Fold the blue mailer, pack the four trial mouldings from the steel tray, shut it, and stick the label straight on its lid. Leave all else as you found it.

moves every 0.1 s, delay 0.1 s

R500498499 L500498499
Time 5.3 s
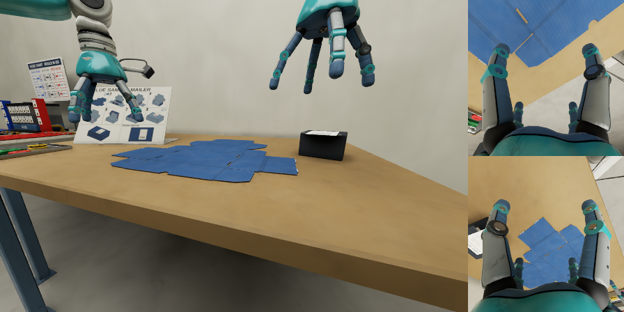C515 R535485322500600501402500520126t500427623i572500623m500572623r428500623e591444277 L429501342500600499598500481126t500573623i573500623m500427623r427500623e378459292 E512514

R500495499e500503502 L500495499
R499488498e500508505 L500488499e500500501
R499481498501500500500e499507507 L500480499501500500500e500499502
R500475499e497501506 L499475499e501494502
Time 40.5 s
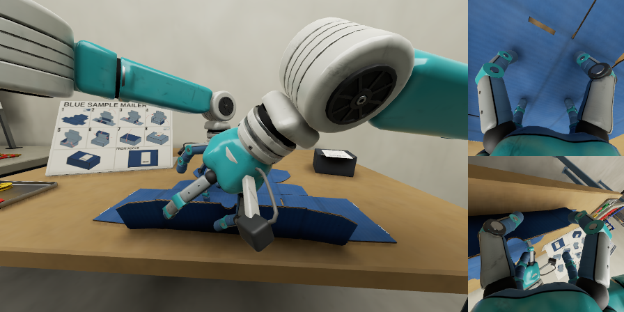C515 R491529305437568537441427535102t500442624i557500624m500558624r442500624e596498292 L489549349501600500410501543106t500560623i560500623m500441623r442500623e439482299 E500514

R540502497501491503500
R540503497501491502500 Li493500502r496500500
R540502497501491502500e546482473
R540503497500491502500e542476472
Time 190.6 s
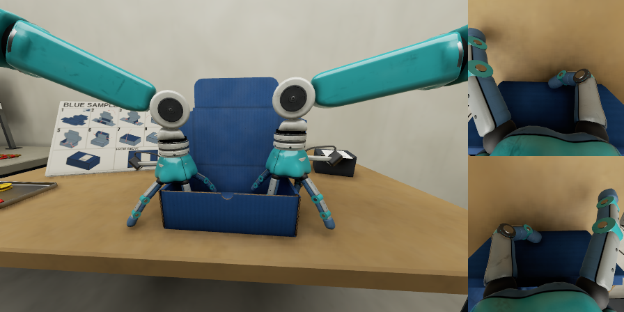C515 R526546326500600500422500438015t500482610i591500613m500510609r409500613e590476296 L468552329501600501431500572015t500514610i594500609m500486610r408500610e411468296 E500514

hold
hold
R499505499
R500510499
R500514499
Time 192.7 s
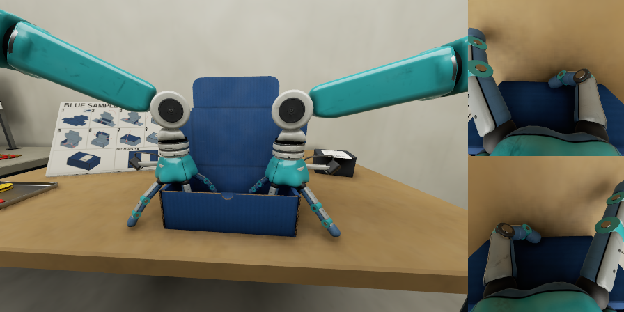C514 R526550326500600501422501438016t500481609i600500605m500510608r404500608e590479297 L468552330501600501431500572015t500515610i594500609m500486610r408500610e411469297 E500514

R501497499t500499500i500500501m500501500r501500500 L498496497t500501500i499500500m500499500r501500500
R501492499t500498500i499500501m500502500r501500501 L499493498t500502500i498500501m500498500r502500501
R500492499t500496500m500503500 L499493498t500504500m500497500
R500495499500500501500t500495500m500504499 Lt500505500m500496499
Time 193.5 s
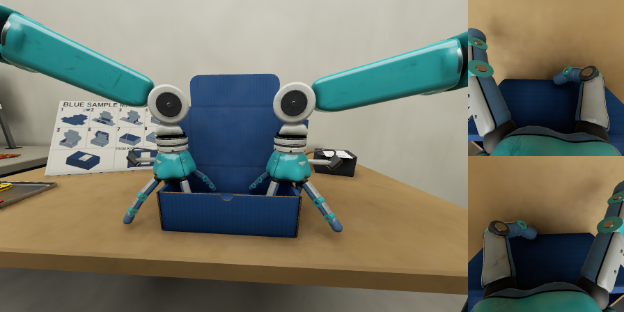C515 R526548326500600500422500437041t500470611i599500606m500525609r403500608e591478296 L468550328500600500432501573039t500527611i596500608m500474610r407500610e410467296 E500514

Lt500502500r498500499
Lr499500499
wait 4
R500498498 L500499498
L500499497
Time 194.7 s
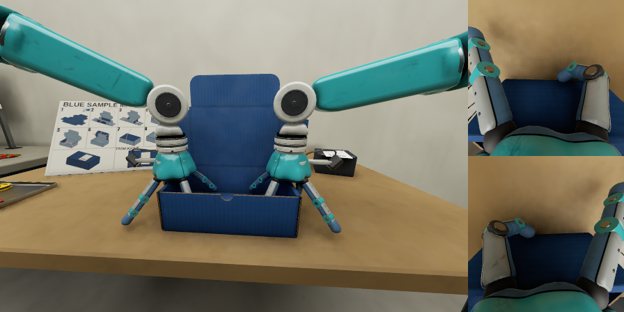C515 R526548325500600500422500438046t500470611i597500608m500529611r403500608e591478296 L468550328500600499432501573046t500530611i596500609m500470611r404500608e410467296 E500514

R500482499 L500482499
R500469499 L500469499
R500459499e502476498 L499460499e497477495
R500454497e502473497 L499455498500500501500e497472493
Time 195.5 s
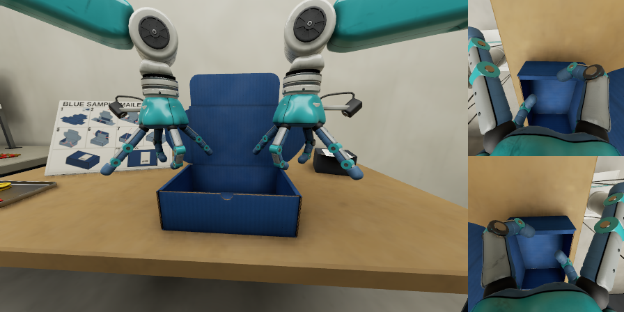C515 R528520318500600500423500436046t500470611i597500608m500529611r403500608e596461292 L465522322500600500433500574046t500530611i596500609m500470611r404500608e403450289 E500514

R510477464 L485477467
R506486477499499500500 L490486479
R502495491 L497494492499501500500
hold
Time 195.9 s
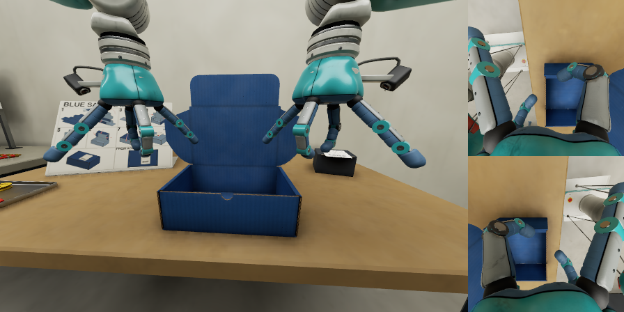C515 R531514308500600500424500435046t500470611i597500608m500529611r403500608e601457290 L461516313500600500434500576046t500530611i596500609m500470611r404500608e396446285 E500514

L500500500
hold
Lt500505505i497500503m500495505r503500503
Lt500517512i490500508m500482512r510500508
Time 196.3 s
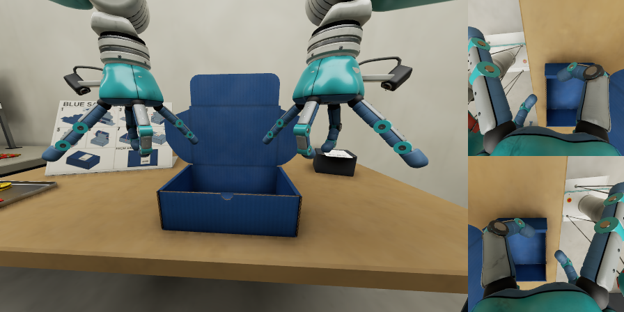C515 R531514308500600500424499435046t500470611i597500608m500529611r403500608e601458290 L461516313500600499435501576048t500531612i596500609m500469612r404500609e396446285 E500514

Lt500533513i482500512m500467513r518500512
Lt500535507i480500512m500463507r520500512
Lt500526501i485500508r515500508
Lt500514498r509500504
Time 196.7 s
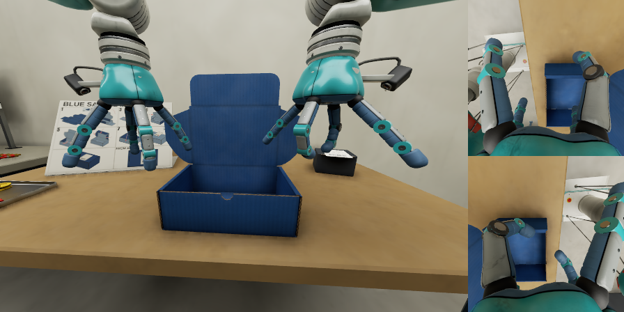C515 R531514308500600500424499435046t500470611i597500608m500529611r403500608e601458290 L461516313500600499435501576122t500567624i577500622m500432624r423500621e396447285 E500514

hold
hold
R512497496 L478500493501494500500t500495500i495500500m500504500r505500501
R523497492 L455501488501489500500t500487500i487500500m500512500r513500500e463497475
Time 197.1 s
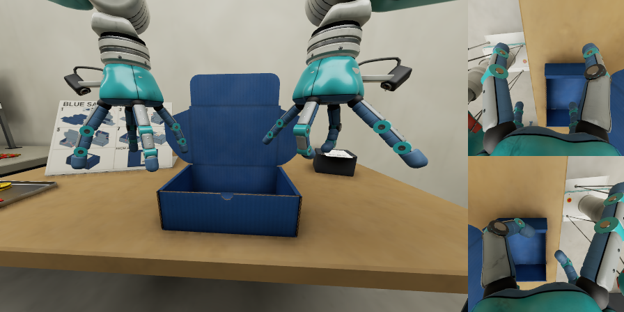C515 R533514308500600500424499435046t500470611i597500608m500529611r403500608e603457288 L457516312500600500432500574126t500572623i572500623m500429623r428500623e393446283 E500514

R528496490 L445500486500486500500r513500500e457498468
R528497490 L446499488500486500500t500490500i489500500m500510500r511500500e460501466
R529498491 L446501492500486500500t500494500i489500500m500510500r511500500e463503464
R528497491 L445500494500485500500t500495500i489500500m500511500r512500500
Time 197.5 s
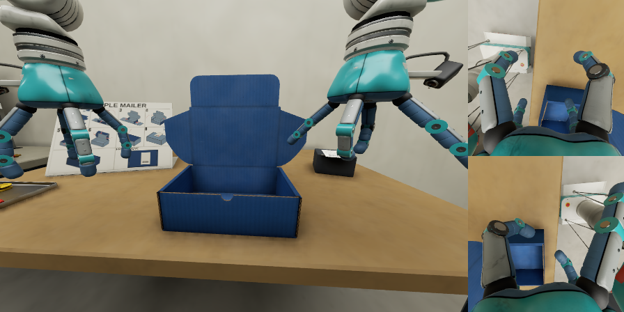C515 R545513304499600500424500435046t500470611i597500608m500529611r403500608e614457281 L434517307500600500419500558103t500558623i558500623m500442624r443500623e375447268 E500514

R528496491 L445499496500485500500t500495500i489500500m500510500r511500500
R528497490 L445499497500485501500t500494500i489500500m500510500r511500500
R528497491 L446498498500485501500t500493500i495500500m500509500r505500500
R528497491 L445498497500485500500t500492500i495500500m500504500r505500500
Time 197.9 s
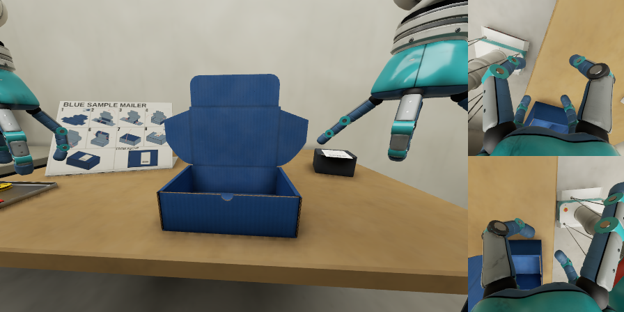C515 R557513300500600500424500435046t500470611i597500608m500529611r403500608e624457272 L410517306500600500408500538084t500551623i546500623m500454624r455500623e364450252 E500514

R528497491 L445498496500486500500t500491500i496500500m500504500r503500500
R526497491 L445499496500486501500t500499500i493500499m500506499r507500499
R516498495 L446500496500487501500t500487498i475500494m500525494r524500494
L446502496500487500500t500498499i496500499m500504499r504500499
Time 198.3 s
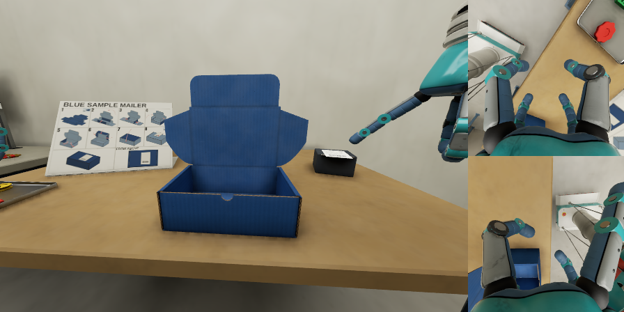C515 R568512297500600500424500435046t500470611i597500608m500529611r403500608e631456263 L383517304500600500401500516059t500540623i532500621m500468622r469500621e358452239 E500514

L446507498500488500500t500498500i505500501m500495501r495500501
L447512499500490500500m500488502
L449517500500491500500
L451521501500492501500i503500500
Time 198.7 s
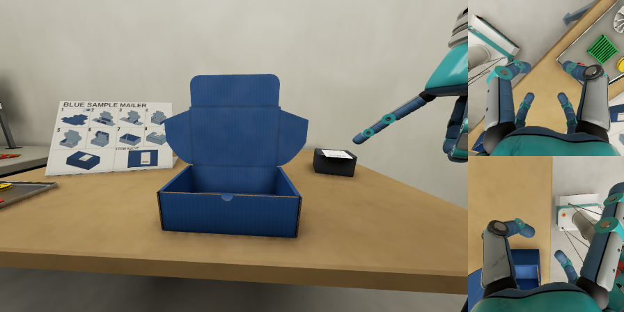C515 R567512297500600500424500435046t500470611i597500608m500529611r403500608e631456263 L361524304501600500400501501069t500542623i541500623m500459623r459500623e356454233 E500514

L451524501500492501500e500504506
L453523501501492500500e501503509
L462517502501494500500
L472513501500496501500
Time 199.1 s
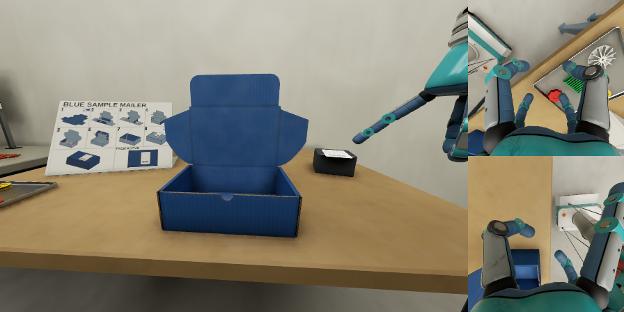C515 R567512297500600500424500435046t500470611i597500608m500529611r403500608e631456263 L344532304500600500400500491070t500542623i542500623m500459623r459500623e357456237 E500514

L485507500500497501500
hold
L500498499
hold
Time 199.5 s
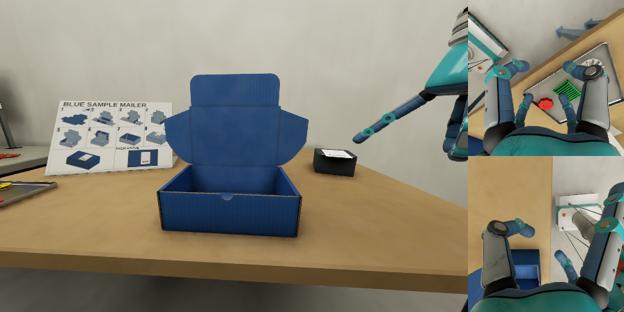C515 R567512298500600500424500435046t500470611i597500608m500529611r403500608e631456263 L340534304500600500401500489070t500542623i542500623m500459623r459500623e357457238 E500514

R500499499 B501500500
B510500500
B525500500
B538500499
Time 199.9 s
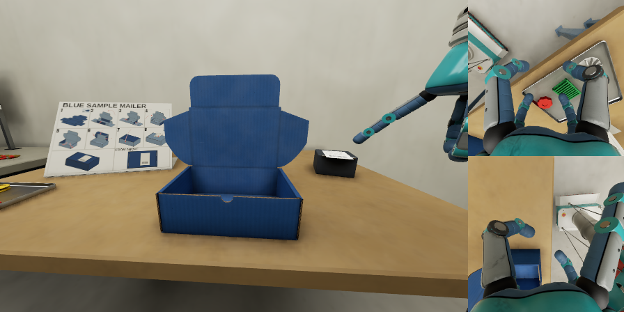C514 R567512297500600500424500435046t500470611i597500608m500529611r403500608e631456262 L340534304500600500401500489070t500542623i542500623m500459623r459500623e357457237 E500514

B545500499
B545500499
B538500499
B523500499
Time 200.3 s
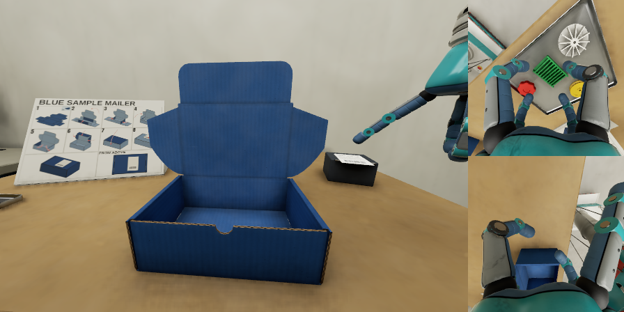C515 R567512297500600499424499435046t500470611i597500608m500529611r403500608e631456261 L340534304500600500401499489070t500542623i542500623m500459623r459500623e357457236 E500514

hold
hold
hold
hold
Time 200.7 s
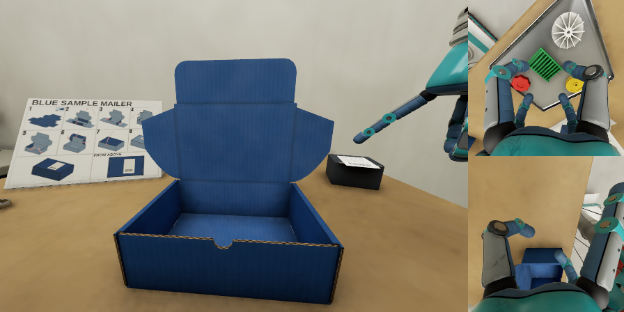C515 R567512297500600500424500435046t500470611i597500608m500529611r403500608e631456263 L340534304500600500401500489070t500542623i542500623m500459623r459500623e357457238 E500514

hold
hold
hold
hold
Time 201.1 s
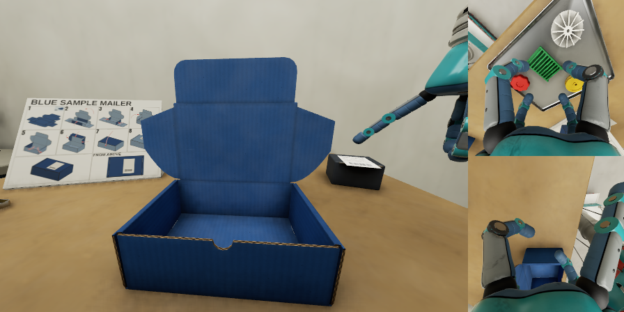C515 R567512297500600500424500435046t500470611i597500608m500529611r403500608e631456263 L340534304500600500401500489070t500542623i542500623m500459623r459500623e357457238 E500514

hold
hold
hold
Lt500496500i506500500m500503500r493500500
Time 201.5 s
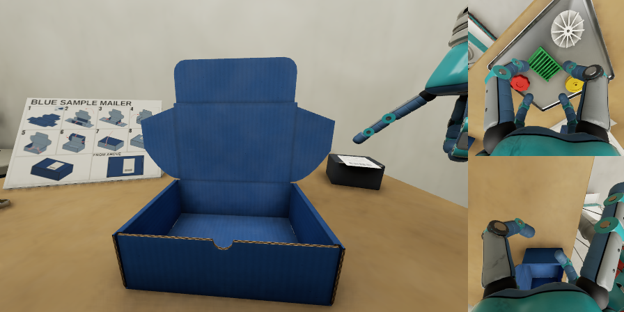C515 R567512297500600500424500435046t500470611i597500608m500529611r403500608e631456263 L340534304500600500401500489070t500542623i542500623m500459623r459500623e357457238 E500514

hold
hold
hold
hold
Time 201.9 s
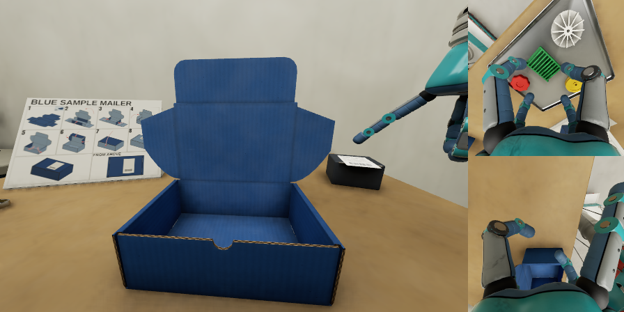C515 R567512297500600500424500435046t500470611i597500608m500529611r403500608e631456263 L340534304500600500401500489064t500538623i547500623m500461623r453500623e357457238 E500514

hold
hold
hold
hold
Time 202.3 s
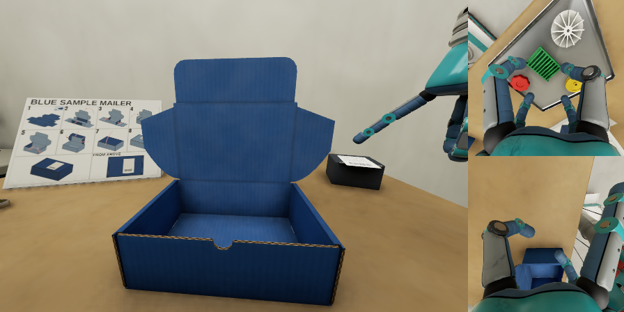C515 R567512297500600500424500435046t500470611i597500608m500529611r403500608e631456263 L340534304500600500401500489063t500538623i547500623m500461623r452500623e357457238 E500514

L500509497
L499519495500499500500
L499524494
L499523496501499499500
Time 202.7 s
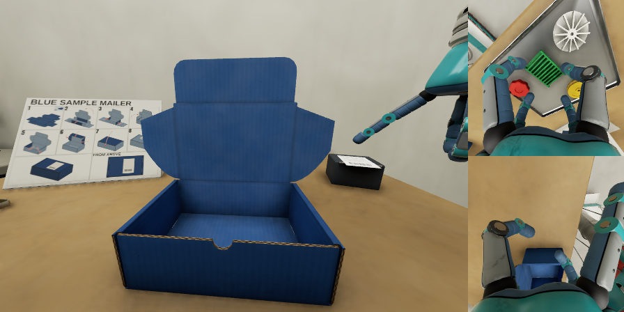C515 R567512297500600500424500435046t500470611i597500608m500529611r403500608e631456263 L340542303500600500401500488063t500538623i547500623m500461623r452500623e357458239 E500514

L500520498
L500515499
L500510499
L500507499
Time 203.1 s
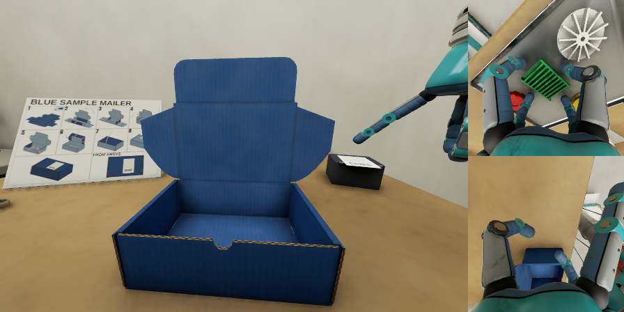C515 R567512297500600500424500435046t500470611i597500608m500529611r403500608e631456263 L340548302500600501401500487063t500538623i548500623m500461623r452500623e356460241 E500514

hold
Li501500501
Lm500501501
L500504499i502500502m500502501
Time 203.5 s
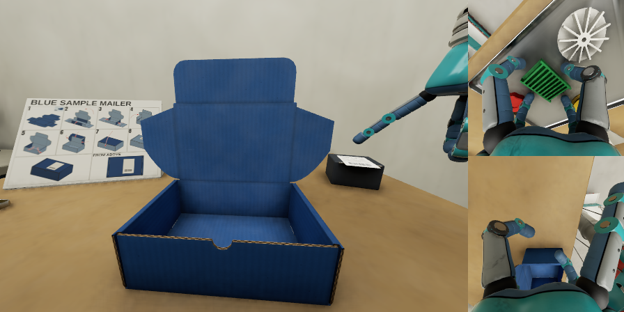C515 R567512297500600500424500435046t500470611i597500608m500529611r403500608e631456263 L339548303500600500401500487063t500538623i548500623m500462623r452500623e356461241 E500514

hold
L500500499
L500496499i503500501m500502501
L500496499i501500499m500500499
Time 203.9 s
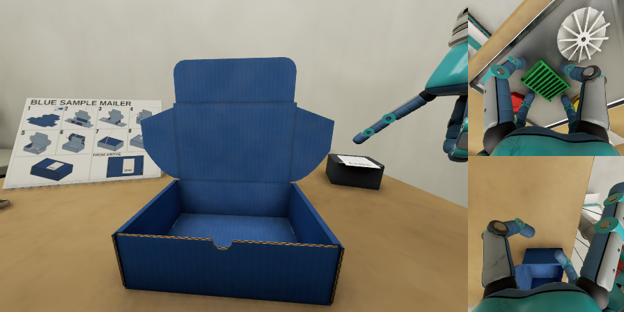C515 R567512297500600500424500435046t500470611i597500608m500529611r403500608e631456263 L340548302500600500401500487062t500538623i549500624m500463624r452500623e357460241 E500514

Lm500499499
Li499500499
Lm500499500
hold
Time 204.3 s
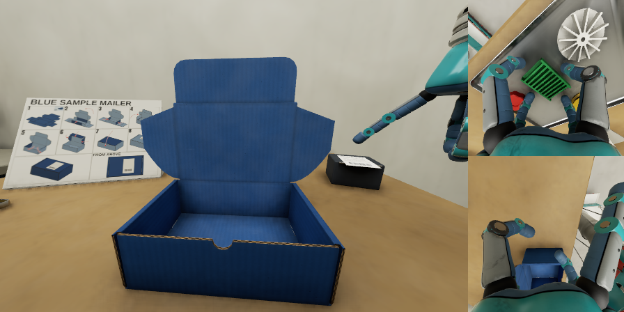C515 R567512297500600500424500435046t500470611i597500608m500529611r403500608e631456263 L340547302500600501401500487063t500538623i548500623m500462623r452500623e356460240 E500514

hold
Lt500489500i485500500m500510501r515500500
Li486500501m500509503r514500501
Li486500501m500509502r514500501
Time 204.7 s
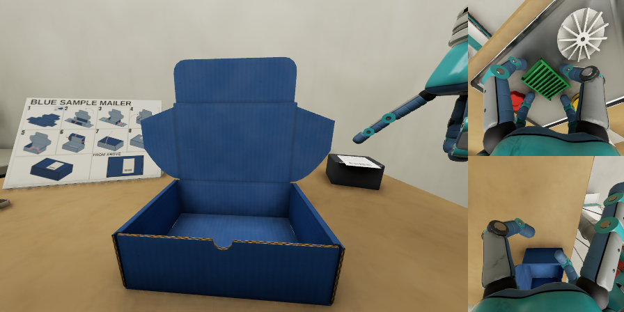C515 R567512297500600500424500435046t500470611i597500608m500529611r403500608e631456263 L340547302500600501401500487050t500531623i540500624m500467624r460500624e356460240 E500514

Lt500496500i487500500m500511500r513500500
Lt500495499i485500498m500514498r515500498
Lt500492498i485500498m500514497r515500498
Lt500490497
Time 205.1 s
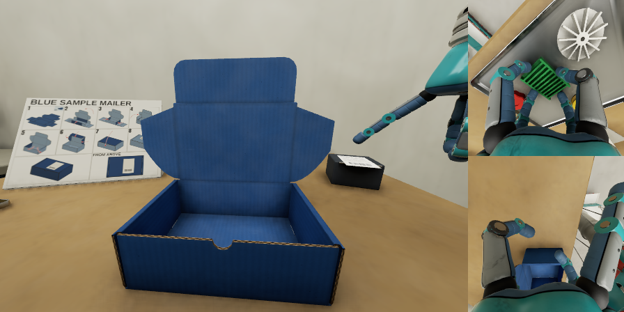C515 R567512297500600500424500435046t500470611i597500608m500529611r403500608e631456263 L340547302500600501401500487044t500529624i538500625m500472626r462500625e356460240 E500514

Lt500488497m500513497
Lt500487496
Lt500486495
hold
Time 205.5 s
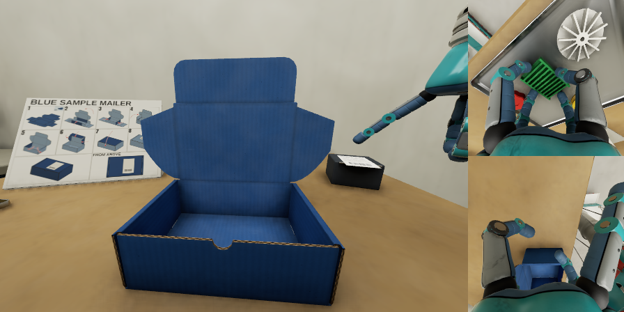C515 R567512297500600500424500435046t500470611i597500608m500529611r403500608e631456263 L340547302500600501401500487043t500527624i538500625m500471627r462500625e356460240 E500514

hold
L500497500
L500493500
L500489499
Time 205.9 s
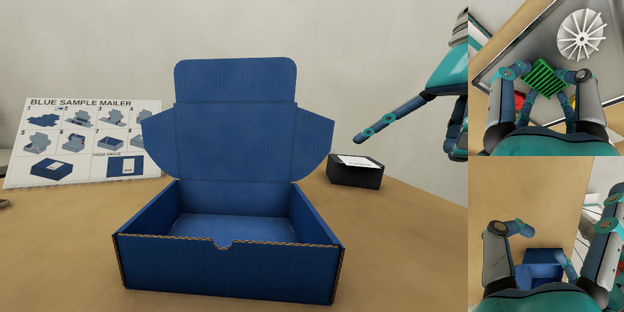C515 R567512297500600500424500435046t500470611i597500608m500529611r403500608e631456263 L340545302500600501401500487038t500523622i537500625m500472627r466500625e356460240 E500514

L500486499
L500480500t500507501m500514496r510500498
L500477499t500510502
L500483499t500514502
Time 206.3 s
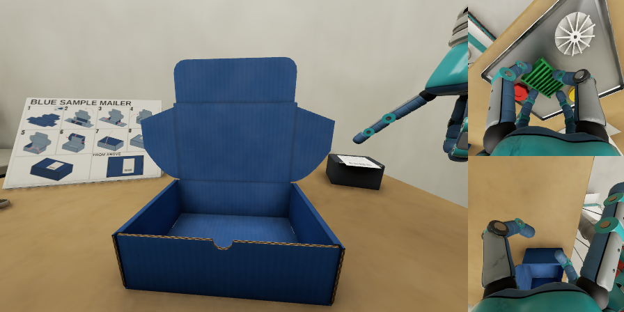C515 R567512297500600500424500435046t500470611i597500608m500529611r403500608e631456263 L340539302500600501401500487038t500527623i537500625m500476626r465500625e356458237 E500514

Lt500504501m500507498r511500497
Lt500497499m500502499r512500497
Lt500493499m500502500
L501497499
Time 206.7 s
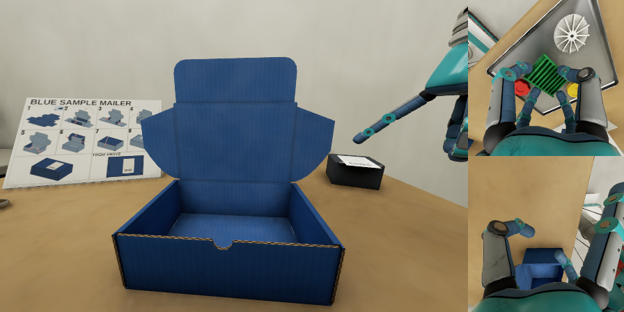C515 R567512297500600500424500435046t500470611i597500608m500529611r403500608e631456263 L340537302500600501401500487038t500530623i536500625m500478625r465500625e356458237 E500514

L503488500t500497500
L509478501500499500500
L525474503500498500500
L541476505500497500500m500503499
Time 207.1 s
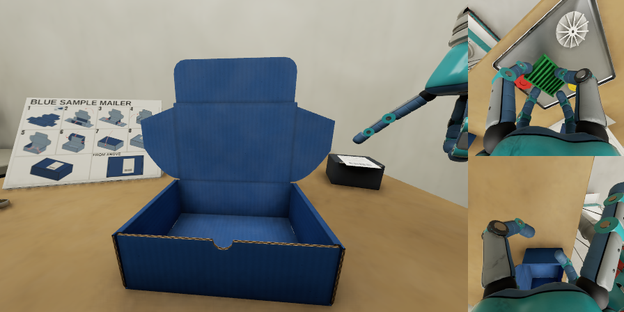C515 R567512297500600500424500435046t500470611i597500608m500529611r403500608e631456263 L347529304500600501401500485035t500527623i536500625m500478626r465500625e356456235 E500514

L549478507500496501500
L551480507500495500500
L552482507500495500500e505492511
L552483507499496500500
